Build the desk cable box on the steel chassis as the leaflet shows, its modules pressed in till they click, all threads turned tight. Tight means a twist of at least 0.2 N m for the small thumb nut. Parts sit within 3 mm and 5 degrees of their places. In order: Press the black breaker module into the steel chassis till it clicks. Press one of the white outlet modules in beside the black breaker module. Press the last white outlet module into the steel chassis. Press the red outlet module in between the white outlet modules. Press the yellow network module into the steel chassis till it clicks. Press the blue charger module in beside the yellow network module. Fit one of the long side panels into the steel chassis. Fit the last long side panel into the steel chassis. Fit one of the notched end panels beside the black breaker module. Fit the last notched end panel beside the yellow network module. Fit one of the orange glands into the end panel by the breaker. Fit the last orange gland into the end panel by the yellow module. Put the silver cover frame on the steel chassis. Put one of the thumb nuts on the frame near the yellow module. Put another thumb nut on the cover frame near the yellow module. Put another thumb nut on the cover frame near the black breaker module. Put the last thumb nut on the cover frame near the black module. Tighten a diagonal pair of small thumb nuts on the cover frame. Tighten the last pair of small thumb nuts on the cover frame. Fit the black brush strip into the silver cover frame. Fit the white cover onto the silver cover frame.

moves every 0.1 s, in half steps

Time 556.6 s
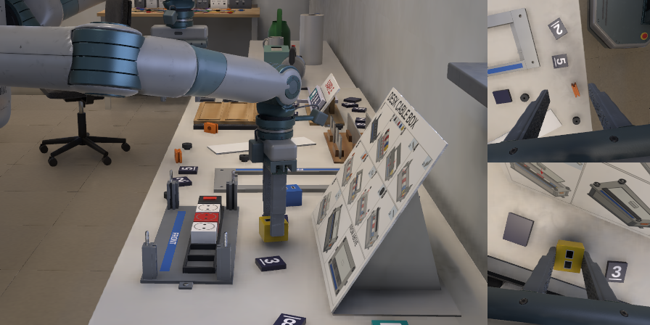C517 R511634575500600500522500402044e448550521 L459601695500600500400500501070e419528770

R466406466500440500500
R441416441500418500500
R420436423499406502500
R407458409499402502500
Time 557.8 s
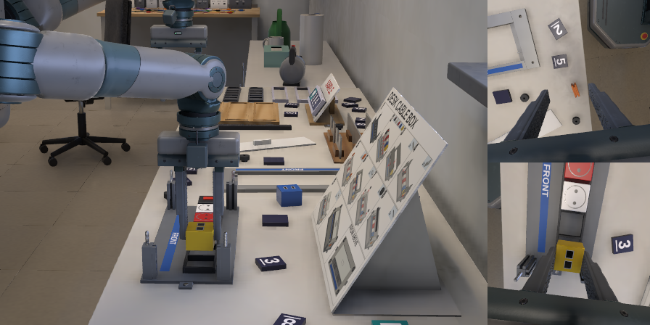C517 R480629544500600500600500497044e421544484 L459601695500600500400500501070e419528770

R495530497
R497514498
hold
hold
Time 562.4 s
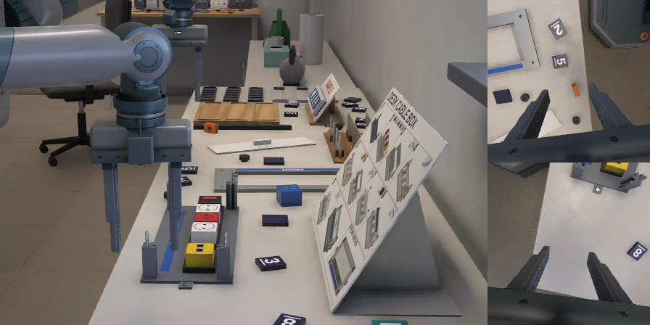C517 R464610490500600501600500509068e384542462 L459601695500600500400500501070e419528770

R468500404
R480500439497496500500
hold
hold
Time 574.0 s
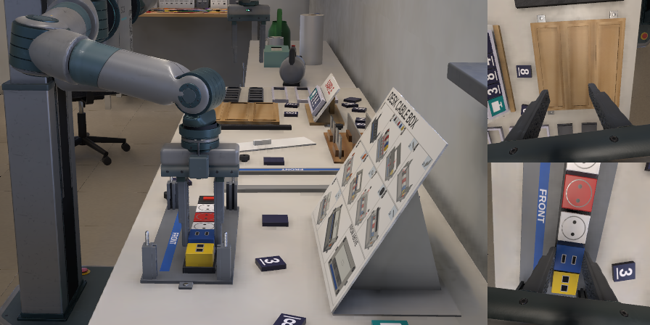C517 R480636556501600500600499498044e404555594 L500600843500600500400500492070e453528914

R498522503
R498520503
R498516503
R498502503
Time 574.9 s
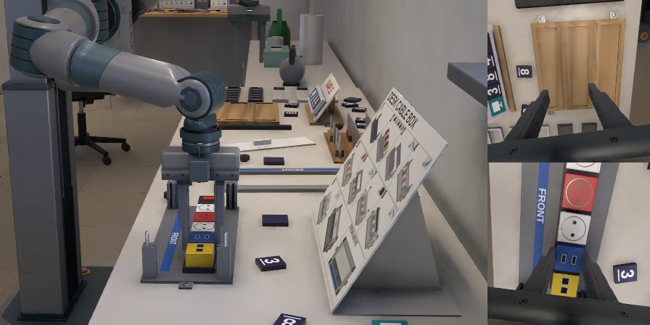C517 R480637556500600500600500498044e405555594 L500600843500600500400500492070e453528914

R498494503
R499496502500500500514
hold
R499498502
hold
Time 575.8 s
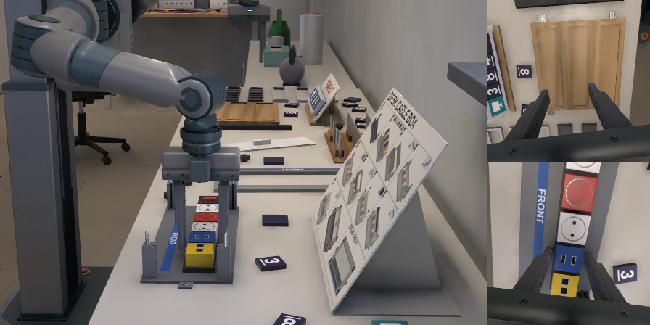C517 R480637557500600500600500498058e405555594 L500601843500600500400500492070e453528914

R501440506500504500500
R515412530500524500500
R535406562500546500500
R560426599500566500500
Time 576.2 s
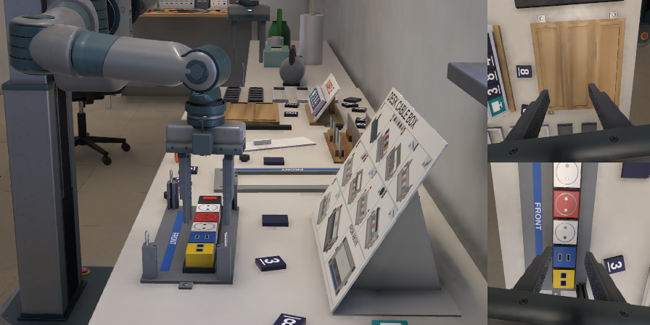C517 R483625562500600500599500484058e404554594 L500600843500600500400500492070e453528914

R575454625500574500468
R585480642500578500500
R589492647500580500500
R590496650500580500500
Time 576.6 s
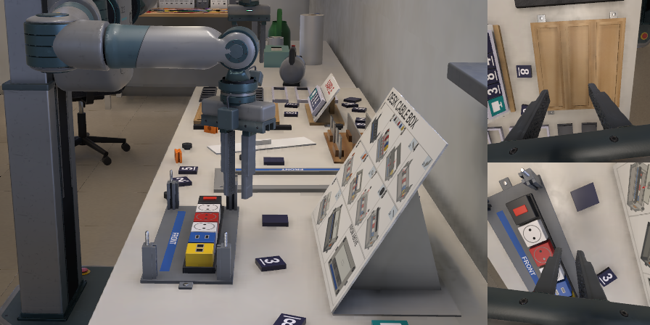C517 R497621583500600499583499444026e411553595 L500601843500600500400500492070e453528914

R590498650503580500500e588492511 Le501498498
R590498650503580500500e596490517
R591498651501580498500e603488522
R591498651501580498500e612490529
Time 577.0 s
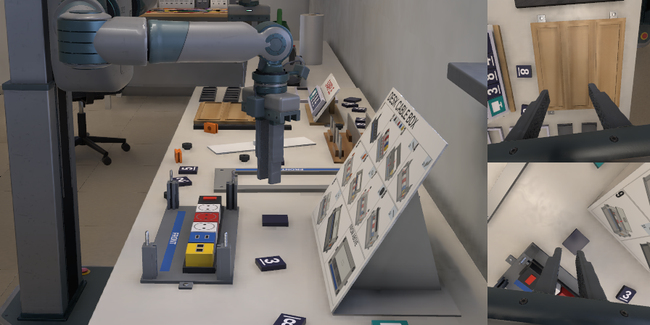C517 R510621604500600499556500417026e425552597 L500601843500600500400500492070e453528914

R590498653501580498500e613490534
R590498650501580498500
R590498650501580498500
R590498650501580498500
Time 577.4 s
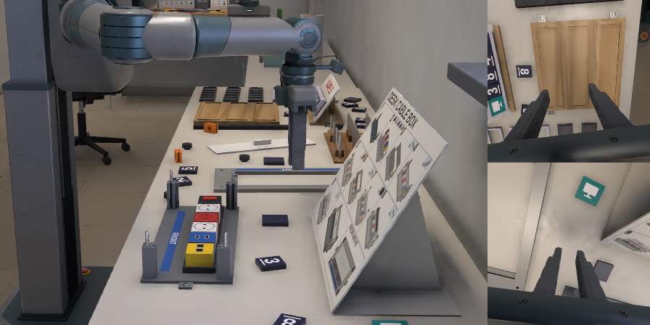C517 R527621630500600499511499401026e443550603 L500601843500600500400500492070e453528914

R590498650501580498500
R591498651501580498500
R590498650500580500500e624492584
R590498650500580500500
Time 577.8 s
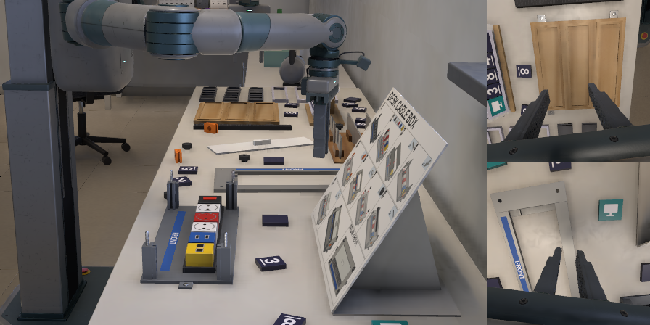C517 R541622654500600500467500405026e463550613 L500601843500600500400500492070e453528914

R590498650501580498500
R591498651501580498500
R592498649501580498500
R591498648501580498500
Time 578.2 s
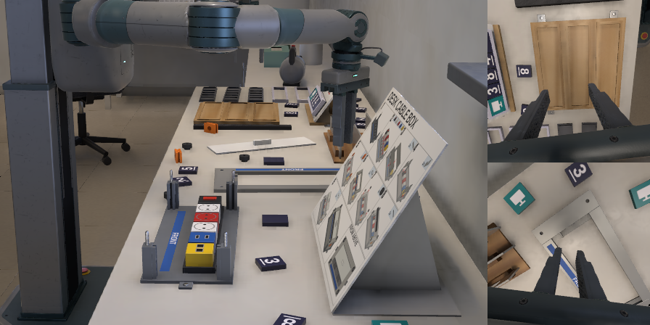C517 R556621677499600500430500428026e482549630 L500601843500600500400500492070e453528914

R590498650500580497500
R590498650500580497500
R588498649500578497500
R587498643500576497500
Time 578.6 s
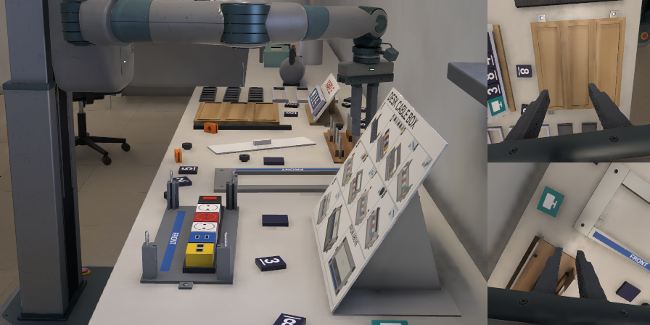C517 R569622698499600500408500460026e497550652 L500601844500600500400500492070e453528914

R580498633500572497500
R565498608500560497500
R548498581501546498500
R531498549501528498500
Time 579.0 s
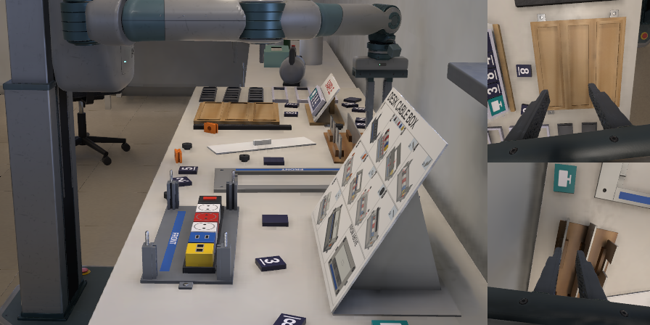C517 R582622718499600500400499496026e506551675 L500601844500600500400500492070e453528914

R517498527501516498500
hold
hold
hold
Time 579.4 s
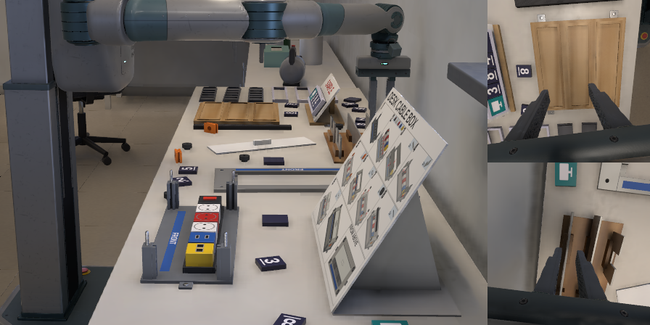C517 R583622721500600500400500501026e507551681 L500601844500600500400500492070e453528914

hold
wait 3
R495498497
R496498495
hold
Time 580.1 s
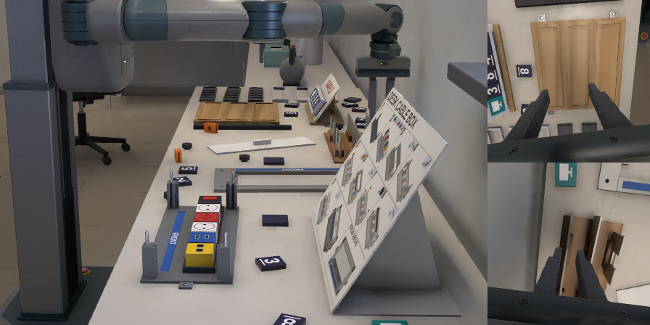C517 R583622720500600500400500501026e507551680 L500601844500600500400500492070e453528914

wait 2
R497500498
hold
R496500502
R498498530
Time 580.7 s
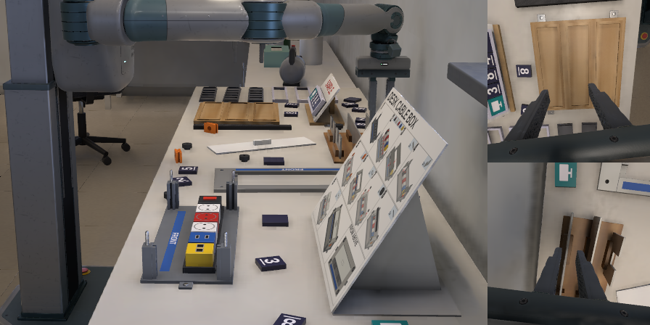C517 R583622720500600500400500501026e507551680 L500601844500600500400500492070e453528914

R500500566
R501502602
R503508620
R501524602
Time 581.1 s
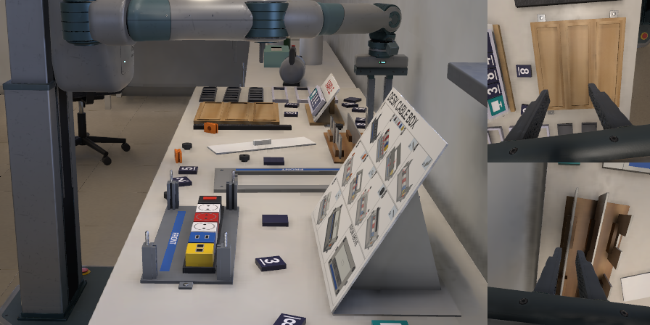C517 R584622733500600500400500501026e509552691 L500601844500600500400500492070e453528914

R500544566
R499558529
R499564509
R497558500
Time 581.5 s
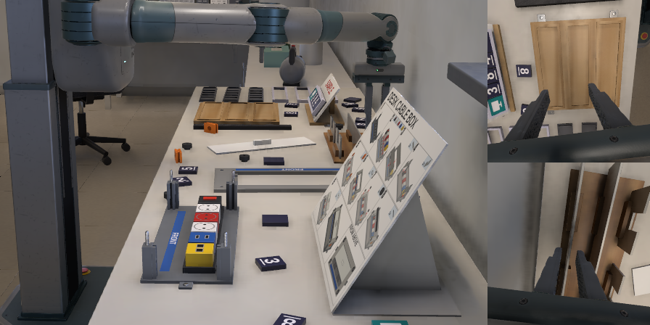C517 R584630741500600500400500501026e509557700 L500601844500600500400500492070e453528914

R497546500
R496530499
hold
R497504498
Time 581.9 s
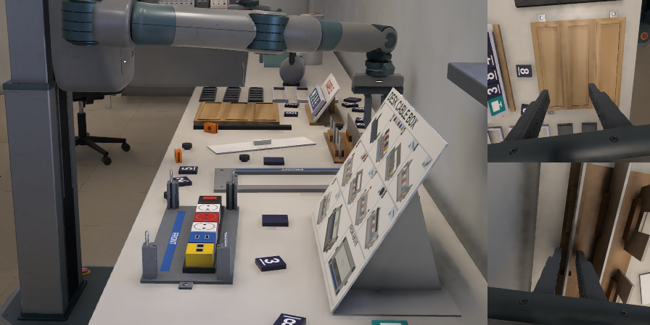C517 R584637742500600500400500501026e509560701 L500601844500600500400500492070e453528914

hold
R497500498500500500474
hold
R497498498
hold
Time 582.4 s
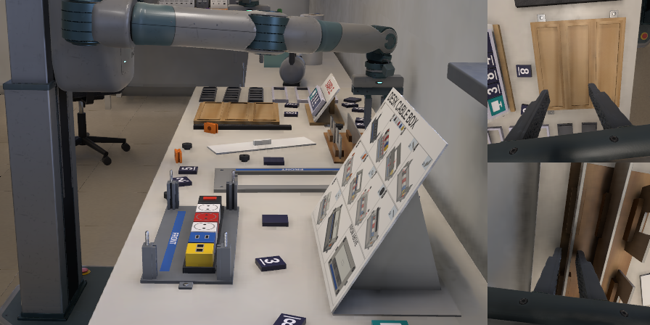C517 R584637742500600500400500501026e509560701 L500601844500600500400500492070e453528914

hold
hold
hold
hold
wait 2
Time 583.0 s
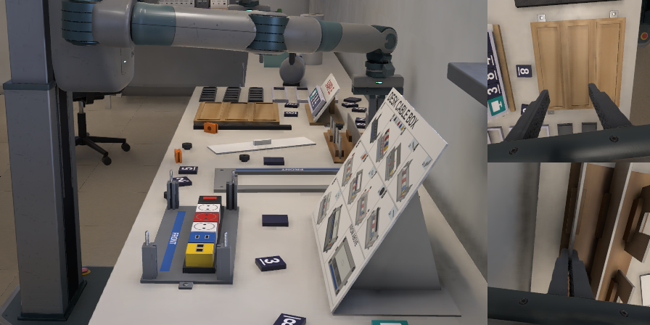C517 R584637742500600500400500501004e509560701 L500601844500600500400500492070e453528914

R497466498
R495434494
R478402472
R455392443
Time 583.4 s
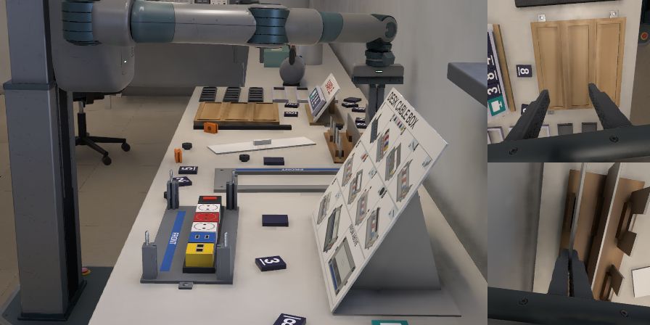C517 R583628740500600500400500501004e509556698 L500601844500600500400500492070e453528914

R430414408e482442350
R410444382e466456324
R397470365
R390484358
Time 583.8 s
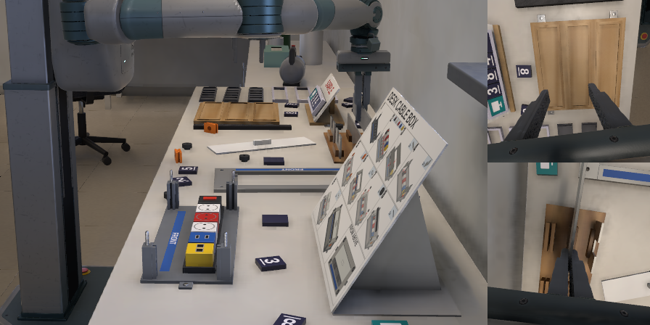C517 R570619722501600500400501501004e505547671 L500601843500600500400500492070e453528914

R388488354
R387490353
R388490351
R388490351
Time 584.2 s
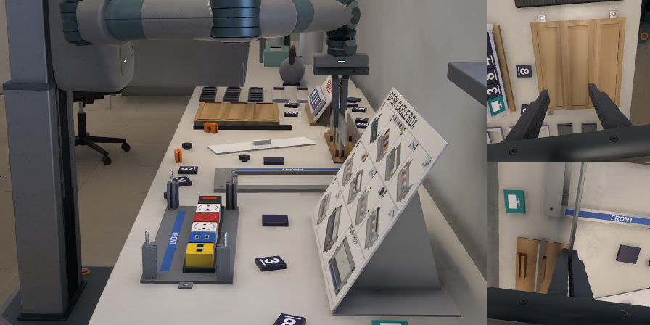C517 R555618702501600500400501501004e492546644 L500601844500600500400500492070e453528914

R388490351
R387490353
R387490353e375500379
R387490353e371496391
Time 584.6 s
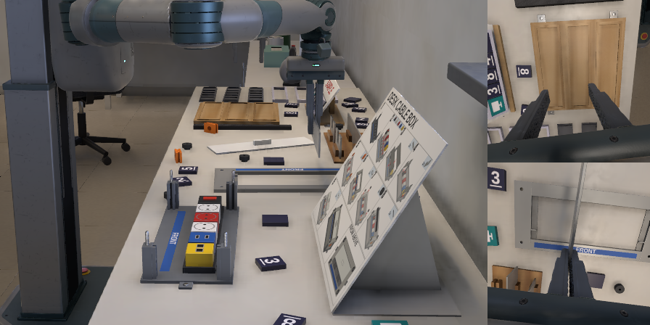C517 R538616679501600500400501501004e474546622 L500601843500600500400500492070e453528914

R388490354
R388490354
R388490354
R388490354
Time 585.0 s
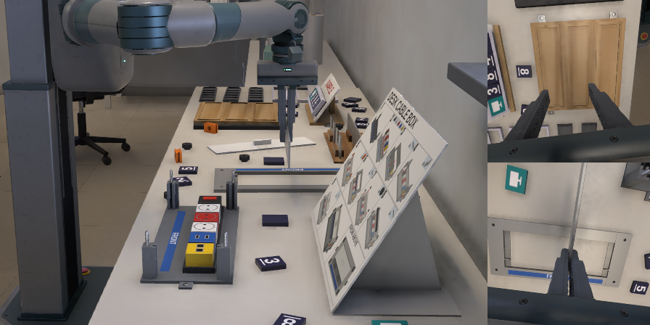C517 R519615653501600500400501501004e451547606 L500601843500600500400500492070e453528914

R388488354
R388488354
R390488355
R390490355
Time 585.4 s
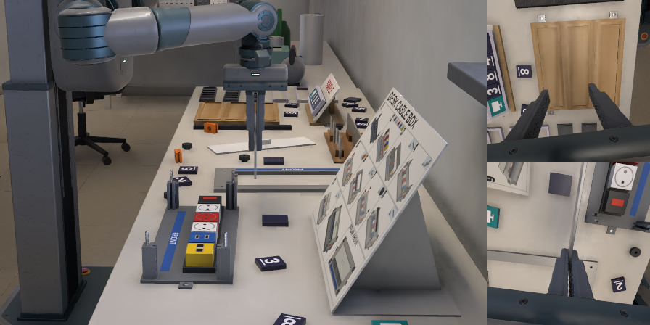C517 R501614630500600501400500500004e426550597 L500601843500600500400500492070e453528914

R390490355
R390490355
R389488357497502500500
R390488358e380522503
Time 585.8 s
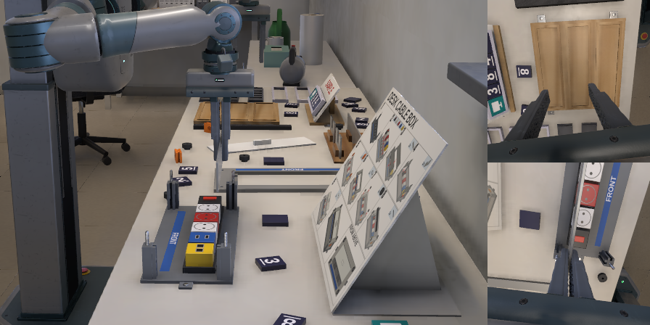C517 R484612607500600501400500501004e403553594 L500601843500600500400500492070e453528914

R390488358e391524508
R391490356e400524510
R396504364e413520512
R403522374e427516512
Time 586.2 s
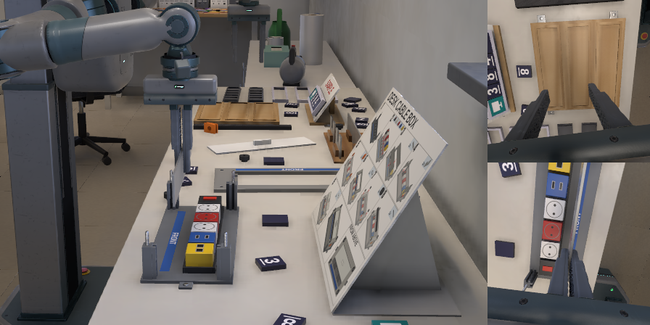C517 R469612587501600500400501501004e385557596 L500600843500600500400500492070e453528914

R427540409e449512510
R455550443e471508506
R479544475
R491532491
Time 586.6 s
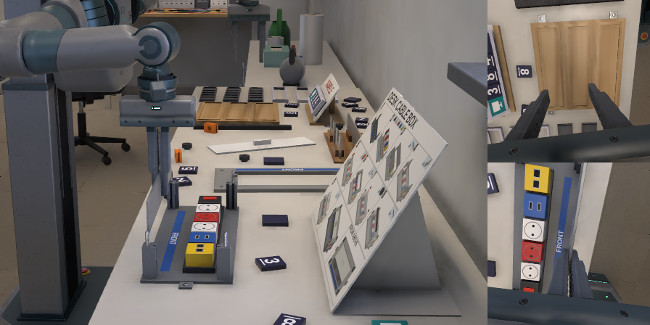C517 R460620575500600500400500501004e378559597 L500600843500600500400500492070e453528914

hold
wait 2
R499498502
hold
hold
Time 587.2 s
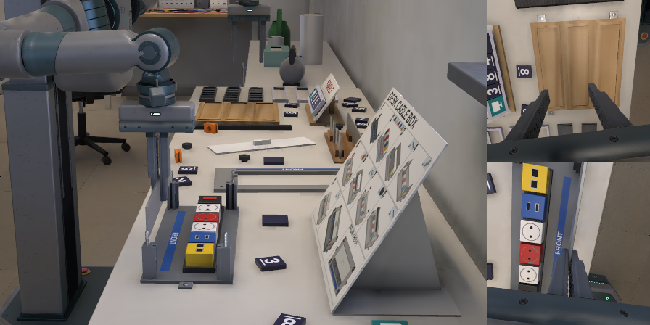C517 R460621575500600500400500501004e378559597 L500601843500600500400500492070e453528914

hold
hold
hold
R499494504
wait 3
R499502504
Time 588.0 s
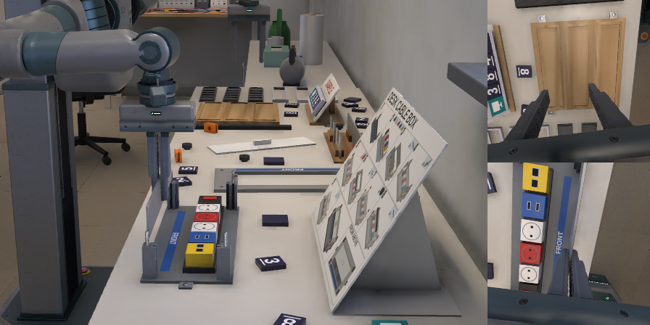C517 R460621575500600500400500501004e378559597 L500601843500600500400500492070e453528914

R498510506502500501500
R498516506
R499516504
R499510502
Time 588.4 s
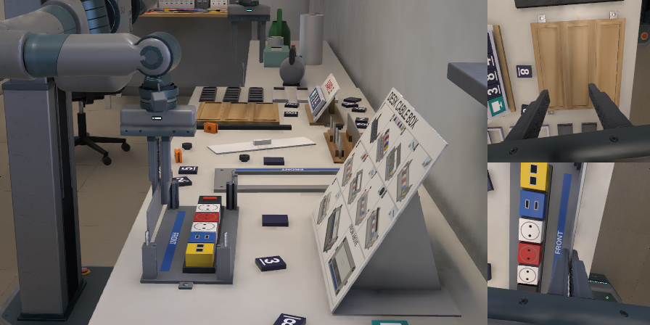C517 R460623576499600500400499501004e378558597 L500601843500600500400500492070e453528914

R499504502
R499502502498500499500
hold
hold
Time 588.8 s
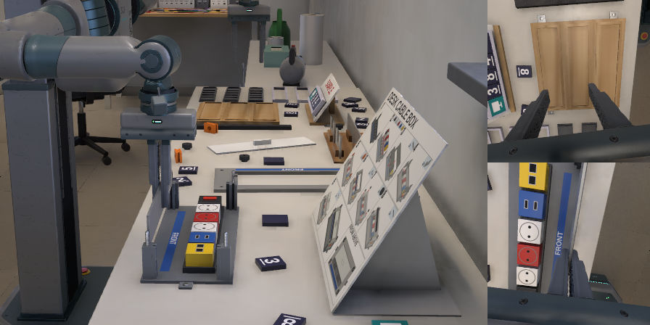C517 R460625576500600500400500501004e378558597 L500601843500600500400500492070e453528914

hold
R498508503
R498522503
R498538503
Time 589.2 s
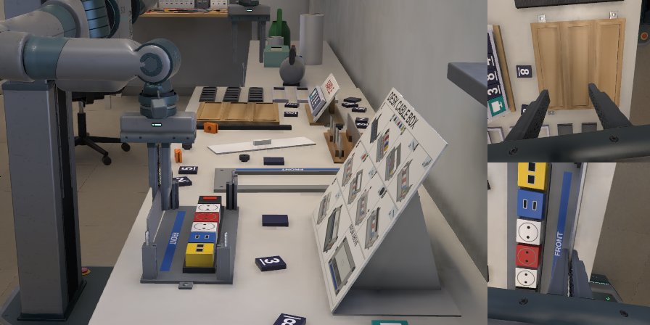C517 R460626576500600500400500501004e378558597 L500601843500600500400500492070e453528914

R498548503
R498550503
R498546503e506504499
R500534503e503506500
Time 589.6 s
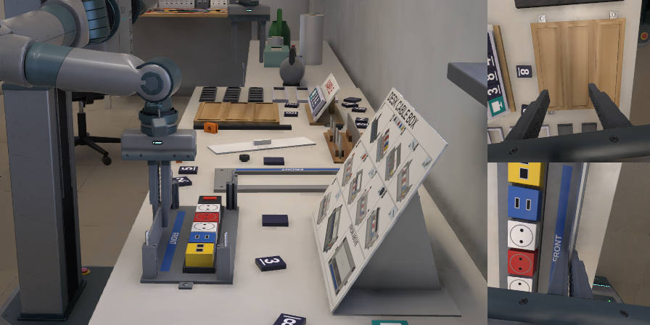C517 R460634576500600501400500501004e378558597 L500601843500600500400500492070e453528914

R500522503
R500510503
R498504503
hold
hold
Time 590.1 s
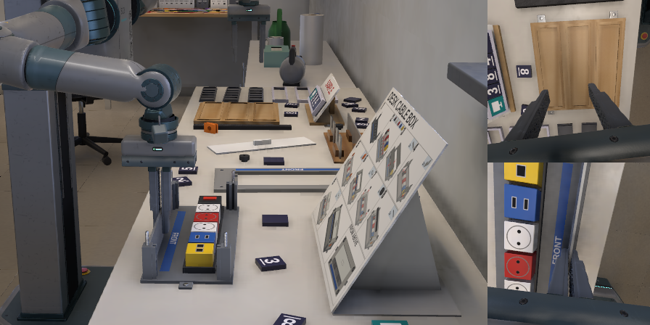C517 R460637576500600500400500501004e379559597 L500601843500600500400500492070e453528914

R498498503
R498498503501500498510
hold
hold
R499498502500500500500
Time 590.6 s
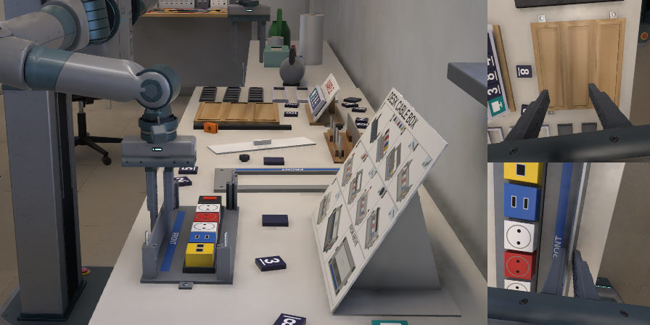C517 R460637576500600500400500501014e378559597 L500601843500600500400500492070e453528914

hold
hold
hold
R499448502
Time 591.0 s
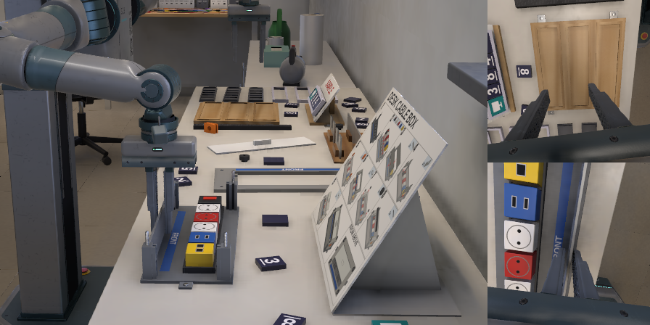C517 R460637576500600500400500501014e378559597 L500601843500600500400500492070e453528914

R501402506
R519372528e514498498
R541376559
R570406594
